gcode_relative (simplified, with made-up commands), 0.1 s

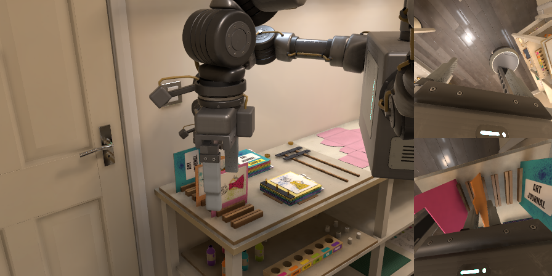R 601 -201 936, 0 0 -100, 77 -64 0, 19. L 384 501 1247, 0 0 -100, 0 -100 0, 110. Base. Camera 258 1029 1521, 25 -90 -35, -97 -25 -4

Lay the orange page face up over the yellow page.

T1 G91 G1 X0.0 Y0.0 Z0.0 A0.0 B0.0 C0.0 S0.0
